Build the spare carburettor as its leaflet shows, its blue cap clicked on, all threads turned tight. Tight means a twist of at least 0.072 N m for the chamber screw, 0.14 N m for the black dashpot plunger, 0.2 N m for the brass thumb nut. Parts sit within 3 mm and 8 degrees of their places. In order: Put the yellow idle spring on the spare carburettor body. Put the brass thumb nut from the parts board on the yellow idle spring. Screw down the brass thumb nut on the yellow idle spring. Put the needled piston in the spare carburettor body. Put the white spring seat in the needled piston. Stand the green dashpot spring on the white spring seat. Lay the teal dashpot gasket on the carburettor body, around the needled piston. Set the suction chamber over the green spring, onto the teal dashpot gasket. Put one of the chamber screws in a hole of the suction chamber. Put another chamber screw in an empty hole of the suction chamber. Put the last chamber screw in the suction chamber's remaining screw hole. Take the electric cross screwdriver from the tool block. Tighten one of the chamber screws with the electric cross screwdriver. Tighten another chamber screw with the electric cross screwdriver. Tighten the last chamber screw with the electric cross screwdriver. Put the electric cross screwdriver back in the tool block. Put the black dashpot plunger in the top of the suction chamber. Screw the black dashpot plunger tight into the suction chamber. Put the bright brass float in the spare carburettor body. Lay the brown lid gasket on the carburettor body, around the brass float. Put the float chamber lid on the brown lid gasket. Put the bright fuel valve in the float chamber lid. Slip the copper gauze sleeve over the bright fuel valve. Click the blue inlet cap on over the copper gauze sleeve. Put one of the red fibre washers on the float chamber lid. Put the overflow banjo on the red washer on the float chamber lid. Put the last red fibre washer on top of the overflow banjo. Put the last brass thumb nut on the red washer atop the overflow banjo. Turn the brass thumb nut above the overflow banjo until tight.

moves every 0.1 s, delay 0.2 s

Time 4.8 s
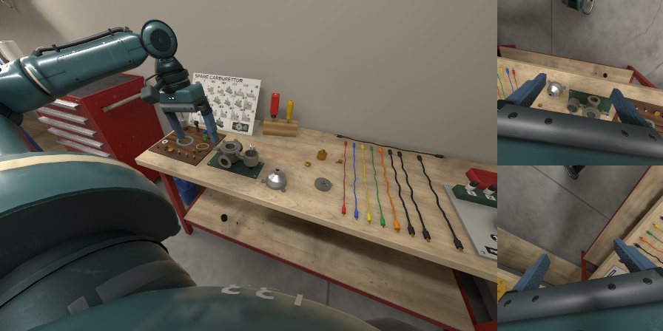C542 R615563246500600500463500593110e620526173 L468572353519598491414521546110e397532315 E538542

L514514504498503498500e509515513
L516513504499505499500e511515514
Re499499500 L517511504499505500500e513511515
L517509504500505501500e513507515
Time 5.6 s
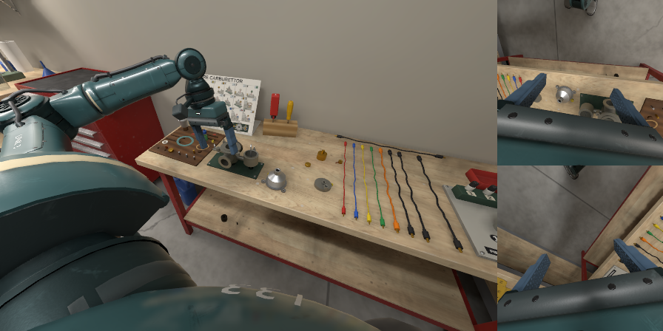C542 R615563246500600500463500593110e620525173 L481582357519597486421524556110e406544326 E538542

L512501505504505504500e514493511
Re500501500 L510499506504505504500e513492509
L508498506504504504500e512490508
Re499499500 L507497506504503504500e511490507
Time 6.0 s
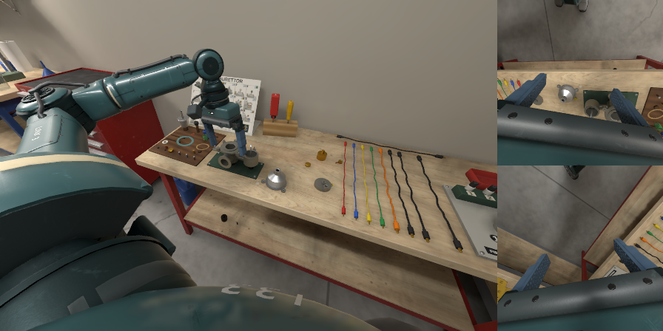C542 R615563246500600500463500593110e620527173 L487584359512599490424516564110e412543332 E538542

L505497506504503505500e510490506
L503497506504502504500e508490504
L503497505503502503500e506491503
R500500500 L502497505503502503500e506494503
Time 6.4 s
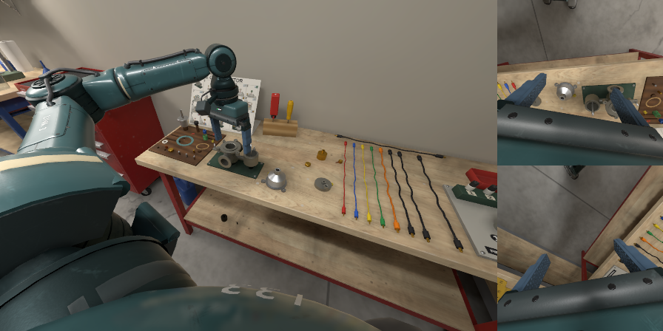C542 R615563246500600500463500593110e620526173 L489582362505600495427507568110e417538335 E538542

L501497504503501503500e504495502
L500498503e503495501
L500499501501500501500
hold
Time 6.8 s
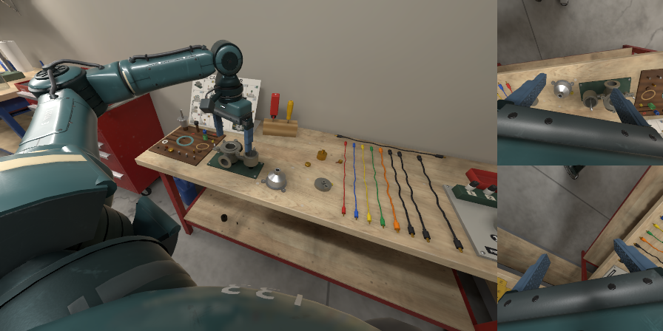C542 R615563246500600500463500593110e620525173 L490580364501600500428501569110e420535336 E538542

hold
hold
R500504500e501506501 L500504500e500503500
R500512500e501513501 L500512500e500511500
R500519500e500518500 L500519500e500517500
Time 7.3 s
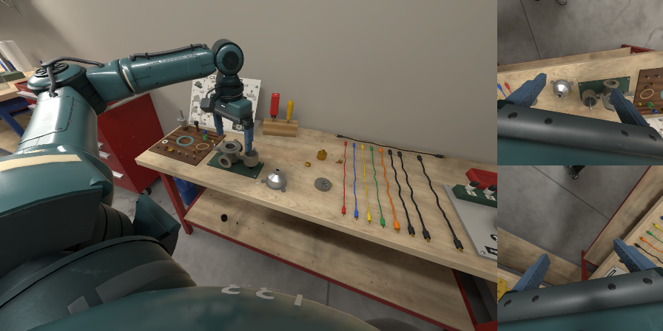C542 R615563246500600500463500593110e620525173 L490580364500600500428500570110e420534336 E538542

R500522500e500521500 L500522501e500521500
R500521500e500520500 L500520500e500521500
R500516500e500518501 L500516500e500518500
R500507500 Le501509500
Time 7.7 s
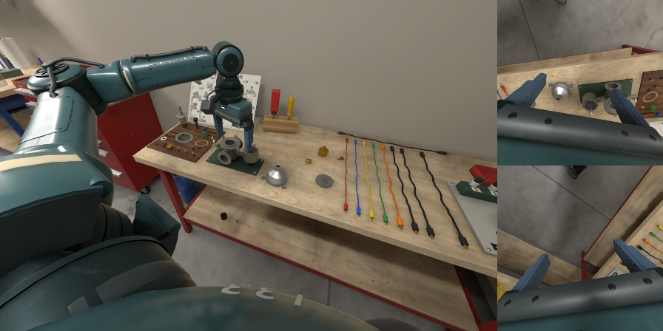C542 R615564246500600500463500593110e620526173 L490581364500600500428500570110e420534336 E538542

L500501500
hold
hold
hold
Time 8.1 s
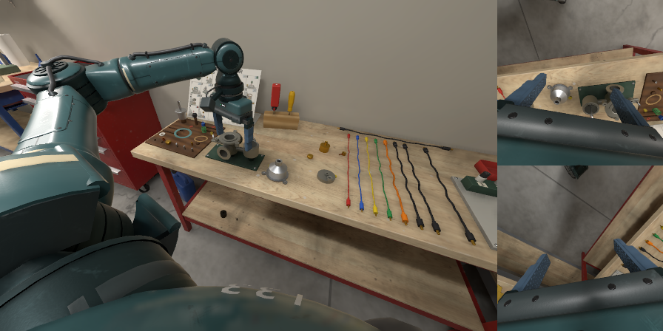C542 R615562246500600500463500593110e620526174 L490580364500600500428500569110e420533336 E538542

R500501500
B500501500
B500504499
B501508498
B502511498
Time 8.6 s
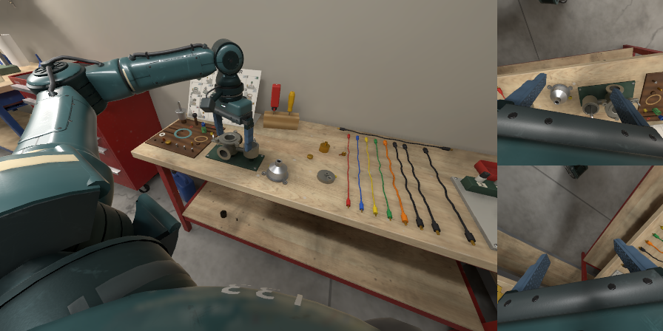C542 R615563246500600500463500593110e620526174 L490580364500600500428500569110e420533336 E538542

B502514497
B502517496
B502520496
B503523496
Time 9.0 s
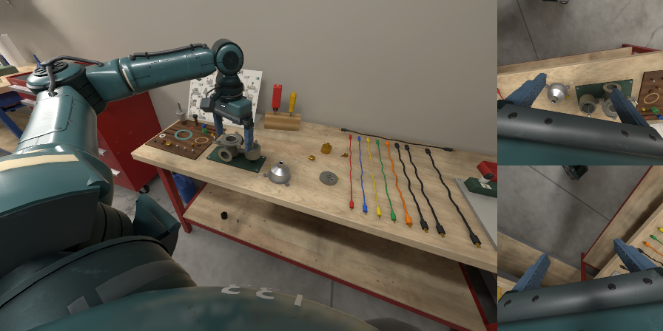C542 R615563246500600500463500593110e620526173 L490580364500600500428500569110e420533336 E538542

B503526495
B503528494
B503530494
B504531494
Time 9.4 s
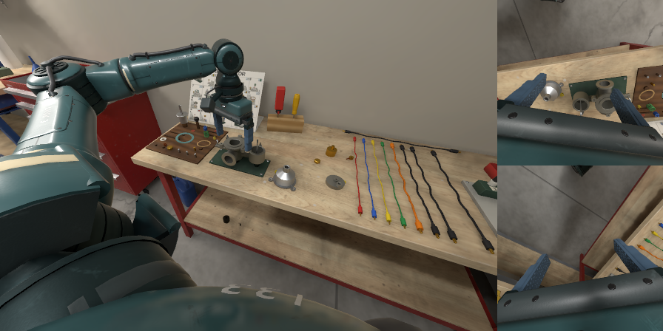C542 R615563246500600500463500593110e620526174 L490580364500600500428500569110e420533336 E538542

B505533493
B505535492
B504537492
B504538492
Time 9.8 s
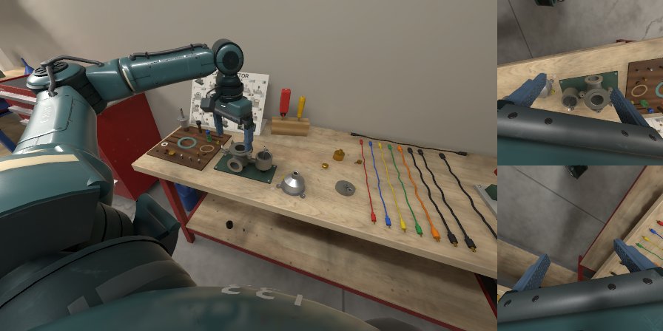C542 R615563246500600500463500593110e620526174 L490580364500600500428500569110e420533336 E538542

B505538492
B505538492
B505539492
B505539492
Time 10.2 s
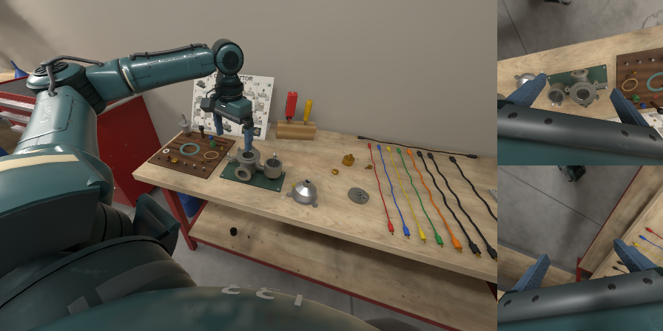C542 R615563246500600500463500593110e621526174 L490580364500600500428500569110e420533336 E538542

B505539493
B504538493
B504537492
B504535492
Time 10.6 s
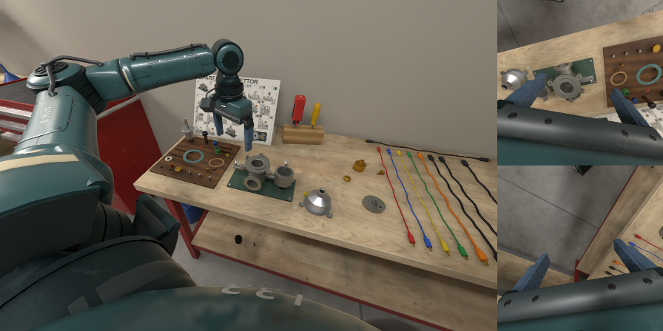C542 R615563246500600500463500593110e621526173 L490580364500600500428500569110e420533336 E538542

B504534493
B504532494
B504531494
B504529494
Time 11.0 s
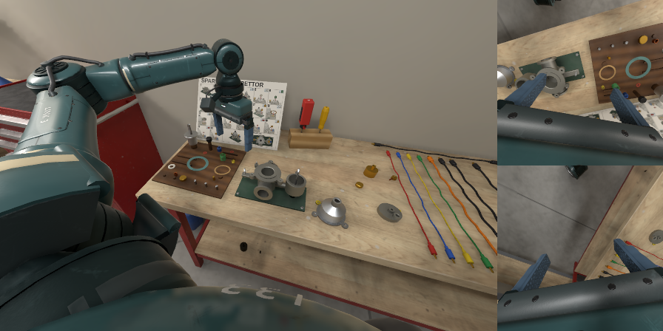C542 R615563246500600500463500593110e620526173 L490580364500600500428500569110e420533336 E538542

B503526494
B503523495
B503521496
B502518496
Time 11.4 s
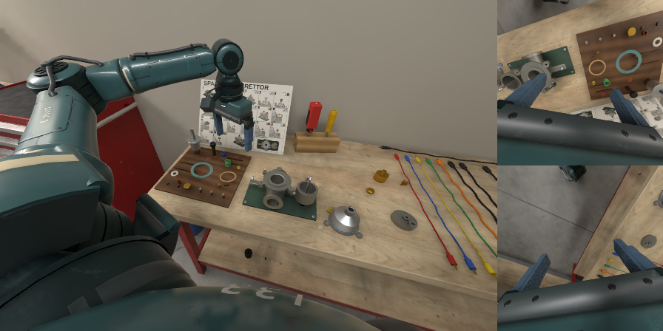C542 R615563246500600500463500593110e621526173 L490580364500600500428500569110e420533336 E538542

B502515497
B501512498
B501509498
B501505499
